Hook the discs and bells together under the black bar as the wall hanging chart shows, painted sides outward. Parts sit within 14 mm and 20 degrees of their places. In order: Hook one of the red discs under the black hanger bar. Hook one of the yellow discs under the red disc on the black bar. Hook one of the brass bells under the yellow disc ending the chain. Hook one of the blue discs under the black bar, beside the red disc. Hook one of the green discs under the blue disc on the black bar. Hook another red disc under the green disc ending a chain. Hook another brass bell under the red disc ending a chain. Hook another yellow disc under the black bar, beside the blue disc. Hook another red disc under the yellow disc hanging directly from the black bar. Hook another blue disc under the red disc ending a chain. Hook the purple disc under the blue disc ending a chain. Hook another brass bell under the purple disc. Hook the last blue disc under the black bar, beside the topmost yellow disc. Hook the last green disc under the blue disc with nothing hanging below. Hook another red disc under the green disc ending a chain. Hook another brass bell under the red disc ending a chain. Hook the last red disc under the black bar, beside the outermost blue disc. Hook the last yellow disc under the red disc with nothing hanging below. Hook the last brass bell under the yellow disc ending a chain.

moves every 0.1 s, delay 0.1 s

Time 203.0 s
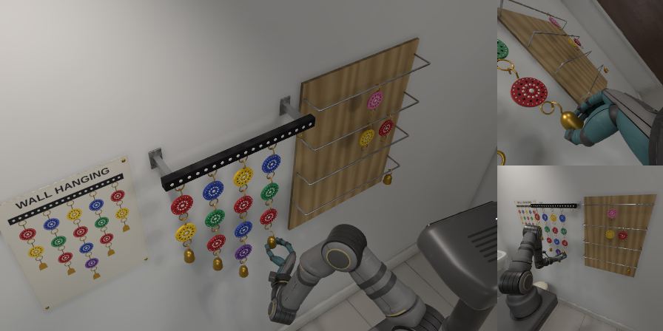C544 R523801478444500583583500556025t513519605i518556606m503556605e559732424

hold
R499499507500501500500
R497498512
R495498516
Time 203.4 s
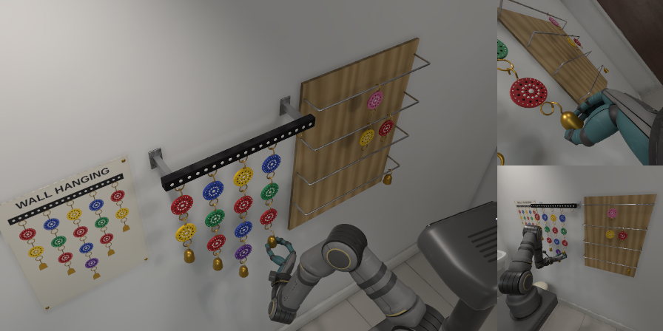C544 R523800479444500583583500556025t513519605i518556606m503556605e559732424

R493499516500501500500
R494503514
R495506511
R497508506
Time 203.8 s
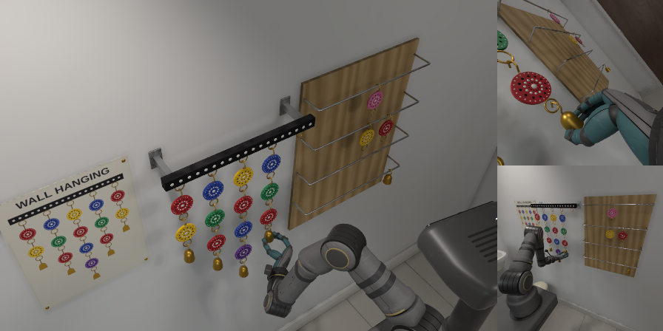C544 R520801484445500584584500555025t513519605i518556606m503556605e559735426

R499507502
R500505500
hold
hold
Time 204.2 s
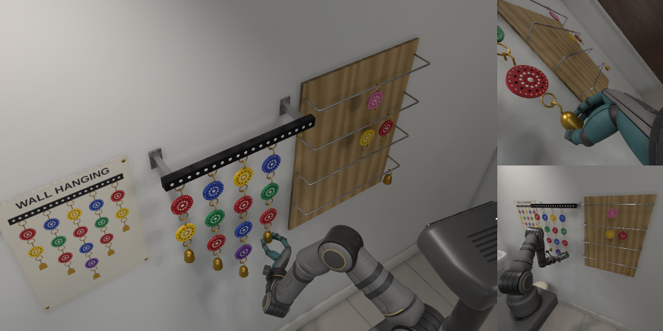C544 R520803485445500584584500555025t513519605i518556606m503556605e558736427

hold
R501500501t500504499m500498500
R501501501t500501500i500499500m500499500
Rt500499500i500501500m500501500
R501500499t500499500i500502500
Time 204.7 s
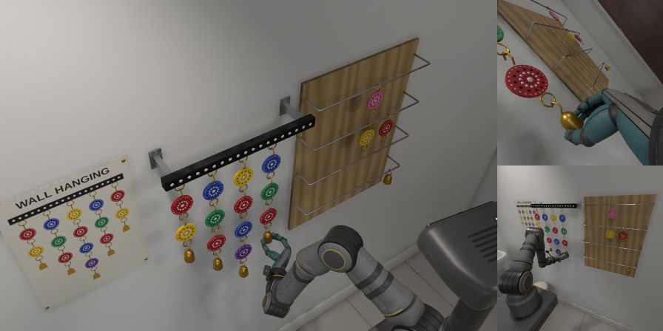C544 R520803485445500584584500555025t513518605i518556606m503557606e558736427

R505500494t500498500i500502500m500502500
R511498489t500498500i500503500m500503500
R522494489t500495500i500507500m500506500
R533488494t500490500i500512500m500511500
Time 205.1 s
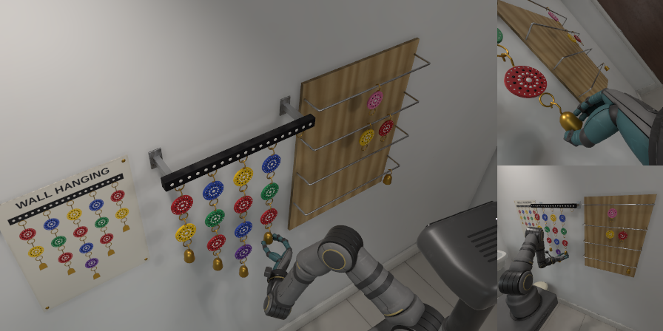C544 R522803483445500584584500555030t513516605i518559606m503559605e559735426

R543482508t500486500i500516499m500515500
R549476521t500483500i500517499m500517500
R552472530i500513499m500513499
R553471533t500494499
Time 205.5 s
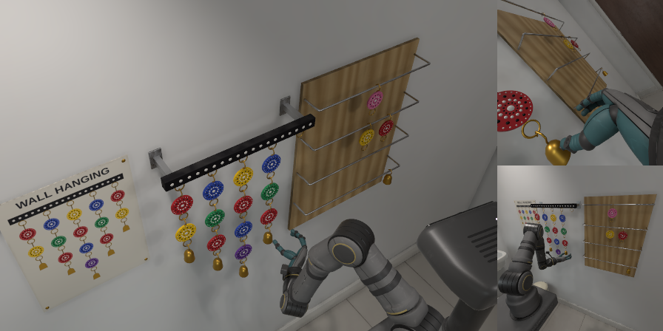C544 R536797486445500583583500555064t512500605i518577606m503576606e567726426

R553470534502501497500
R553471534503501495500
R553470534505500492500
R553471534506500491500
